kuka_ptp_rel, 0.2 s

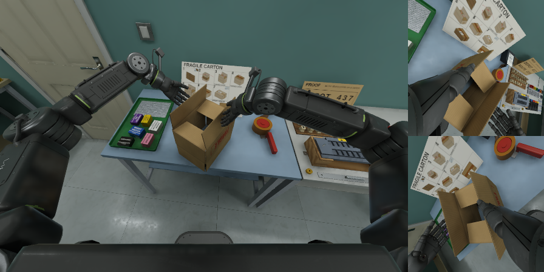R joints 74 48 -74 120 65 -56 169, 522 -33 1194, 34 92 -21, 34 -33 -88, 26, tips 47 87 62, 22 121 81, 3 130 84, -15 122 82, -33 103 71. L joints 77 34 -71 72 114 -66 82, 597 49 1190, -32 -93 -20, -54 1 84, 25, tips 47 -87 62, 23 -120 81, 4 -130 84, -14 -123 80, -33 -103 71. Torso joints 867. Base. Head 0 52. Camera 129 0 1530, 61 0 -79, 0 -100 0

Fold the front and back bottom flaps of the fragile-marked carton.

R: PTP_REL {A1 -1.02, A2 -3.02, A3 -0.74, A4 -3.07, A5 -2.13, A6 0.80, A7 0.07}
R: GRIP(24.8)
R: SET_middle({middle_x 0.3, middle_y -0.8, middle_z 1.0})
L: PTP_REL {A1 -1.28, A2 -0.15, A3 -0.78, A4 3.58, A5 -1.91, A6 2.86, A7 2.81}
L: GRIP(25.0)
